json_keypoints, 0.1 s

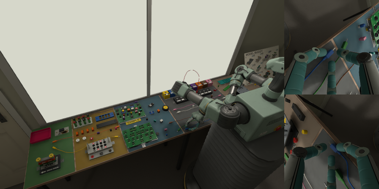R 278 -224 28, 7 -67 -74, -8 74 -67, 25, tips 0 -21 146, 18 11 146, -18 10 146. L 294 227 28, -4 66 -75, -4 75 66, 27, tips 0 21 147, 18 -11 147, -18 -10 146. Base. Camera -338 821 1099, 70 -25 -67, -35 -94 -2
{"right": {"points": [269.7, -144.5, 117.3, 280.2, -241.2, 43.4, 276.7, -207.6, 12.9], "thumb": [0.0, -20.5, 146.5], "index": [17.9, 10.5, 146.2], "middle": [-18.2, 10.2, 146.3]}, "left": {"points": [298.3, 147.1, 117.5, 292.6, 244.1, 43.4, 294.7, 209.3, 12.4], "thumb": [0.0, 21.5, 146.6], "index": [18.4, -10.7, 146.9], "middle": [-18.5, -10.4, 146.4]}, "base": [0.0, 0.0, 0.000]}

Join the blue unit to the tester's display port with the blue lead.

{"right": {"points": [270.1, -145.8, 105.2, 280.3, -242.3, 31.2, 276.9, -208.8, 0.9], "index": [17.7, 10.2, 146.2], "middle": [-17.5, 9.7, 146.2]}, "left": {"points": [297.9, 148.9, 105.4, 292.3, 246.0, 31.3, 294.3, 211.0, 0.1], "thumb": [0.0, 22.0, 146.6], "index": [18.7, -11.0, 147.0], "middle": [-18.5, -10.5, 146.4]}, "base": [-0.1, -0.1, 0.000]}
